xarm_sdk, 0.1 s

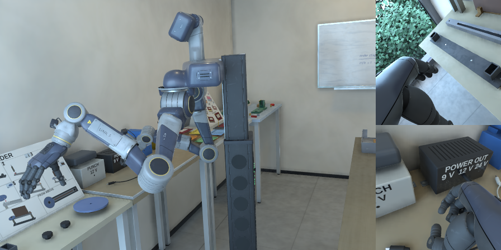R 478 -213 71, 49 25 -84, 46 -89 0, 9, tips 18 30 106, 18 65 108, 7 43 74, -10 40 66, -21 40 59. L 444 511 242, 7 0 -100, -58 -81 -3, 96, tips 15 12 123, 21 -106 124, 4 -106 125, -13 -107 122, -28 -104 102. Base. Camera -167 1441 610, 17 -96 -20, -98 -16 -7
right.set_servo_cartesian([477.5, -212.9, 71.4, 179.8, -33.0, 27.4])
right.set_gripper_position(82)
right.move_thumb(17.7, 29.7, 106.4)
right.move_index(17.7, 64.5, 108.1)
right.move_middle(6.6, 43.4, 73.6)
right.move_ring(-10.0, 40.4, 66.0)
right.move_little(-21.1, 39.6, 59.0)
left.set_servo_cartesian([443.7, 511.0, 241.9, -178.0, -3.3, -35.7])
left.set_gripper_position(850)
left.move_thumb(15.0, 12.0, 123.1)
left.move_index(21.1, -105.6, 124.2)
left.move_middle(4.0, -106.2, 125.3)
left.move_ring(-12.6, -106.9, 121.5)
left.move_little(-28.1, -104.4, 102.2)
base.move(0.0, 0.0, 0.0)

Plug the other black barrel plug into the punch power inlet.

right.set_servo_cartesian([481.3, -175.4, 59.0, 179.8, -33.0, 37.4])
right.move_thumb(17.7, 29.6, 106.4)
right.move_index(17.7, 64.4, 108.1)
right.move_middle(6.6, 43.5, 73.7)
right.move_ring(-10.0, 40.5, 66.5)
right.move_little(-20.8, 39.6, 59.1)
left.set_servo_cartesian([444.1, 511.0, 241.8, -177.9, -3.2, -35.7])
base.move(0.2, -0.1, 0.0)
